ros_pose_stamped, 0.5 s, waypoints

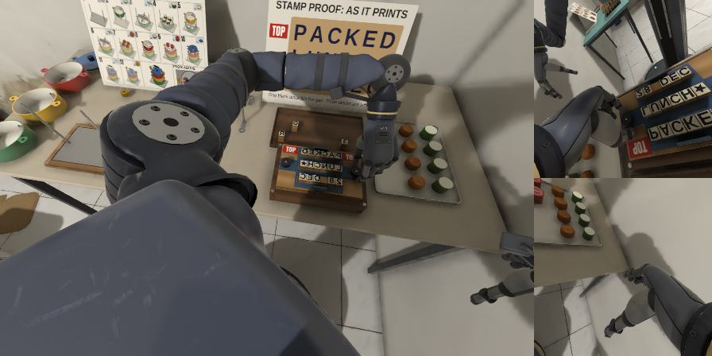R 458 -147 110, 0 0 -100, 100 0 0, 96, tips 15 -12 123, 21 106 124, 4 106 125, -13 107 122, -28 104 102. L 445 170 78, 0 0 -100, 55 83 0, 20, tips 15 -22 124, 15 -72 125, 6 -43 74, -10 -40 66, -22 -40 59. Base. Head 56 60. Camera 88 55 548, 28 41 -87, 83 -56 0
right_pose: {position: {x: 0.4580, y: -0.1468, z: 0.1104}, orientation: {x: -0.707, y: -0.707, z: 0.000, w: 0.000}}
right_gripper: {position: 0.0960}
right_thumb: {thumb_x: 0.0149, thumb_y: -0.0120, thumb_z: 0.1231}
right_index: {index_x: 0.0211, index_y: 0.1057, index_z: 0.1242}
right_middle: {middle_x: 0.0039, middle_y: 0.1063, middle_z: 0.1253}
right_ring: {ring_x: -0.0125, ring_y: 0.1067, ring_z: 0.1216}
right_little: {little_x: -0.0281, little_y: 0.1044, little_z: 0.1022}
left_pose: {position: {x: 0.4449, y: 0.1698, z: 0.0776}, orientation: {x: 0.289, y: 0.957, z: 0.001, w: 0.002}}
left_gripper: {position: 0.0204}
left_thumb: {thumb_x: 0.0152, thumb_y: -0.0221, thumb_z: 0.1241}
left_index: {index_x: 0.0149, index_y: -0.0716, index_z: 0.1254}
left_middle: {middle_x: 0.0062, middle_y: -0.0432, middle_z: 0.0736}
left_ring: {ring_x: -0.0097, ring_y: -0.0399, ring_z: 0.0656}
left_little: {little_x: -0.0218, little_y: -0.0398, little_z: 0.0585}
base: {forward: 0.0000, left: 0.0000, turn_left: 0.000}
head: {pan: 0.977, tilt: 1.047}

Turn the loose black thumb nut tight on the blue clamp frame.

right_pose: {position: {x: 0.4579, y: -0.1467, z: 0.1104}, orientation: {x: -0.707, y: -0.707, z: 0.000, w: 0.000}}
left_pose: {position: {x: 0.4447, y: 0.1701, z: 0.1434}, orientation: {x: 0.289, y: 0.957, z: 0.001, w: 0.002}}
left_gripper: {position: 0.0202}
left_thumb: {thumb_x: 0.0150, thumb_y: -0.0220, thumb_z: 0.1241}
left_index: {index_x: 0.0148, index_y: -0.0711, index_z: 0.1254}
left_middle: {middle_x: 0.0058, middle_y: -0.0436, middle_z: 0.0736}
left_ring: {ring_x: -0.0097, ring_y: -0.0404, ring_z: 0.0651}
left_little: {little_x: -0.0208, little_y: -0.0388, little_z: 0.0595}
head: {pan: 0.976, tilt: 1.047}
